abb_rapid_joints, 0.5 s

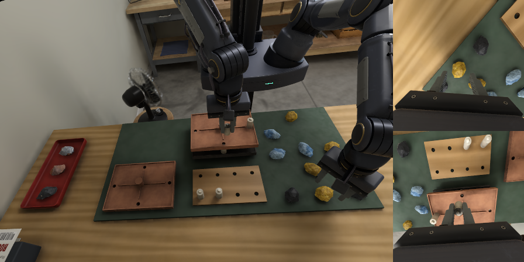R joints -7 34 5 97 -28 57 28, 483 -151 144, 1 0 -100, 0 -100 0, 18. L joints -8 68 2 47 -23 70 -35, 652 113 65, 0 0 -100, -80 -60 0, 55. Torso joints 534. Base. Camera 875 -195 615, -64 -8 -77, 0 99 -11
T_ROB_R: MoveAbsJ [-7.4,33.8,5.3,96.5,-27.6,56.7,28.3], vmax, fine, tool0;
T_ROB_R: g_MoveTo 18.4;
T_ROB_L: MoveAbsJ [-7.9,68.3,2.2,46.7,-23.2,69.8,-35.1], vmax, fine, tool0;
T_ROB_L: g_MoveTo 54.6;
Set_torso [534.1];
Set_base [0.0,0.0,0.0];

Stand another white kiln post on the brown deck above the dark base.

T_ROB_R: MoveAbsJ [-9.2,19.1,5.2,117.7,-27.6,51.6,32.8], vmax, fine, tool0;
T_ROB_R: g_MoveTo 0.3;
T_ROB_L: MoveAbsJ [-7.9,68.3,2.2,46.6,-23.2,69.9,-35.1], vmax, fine, tool0;
Set_base [-0.2,0.2,0.0];
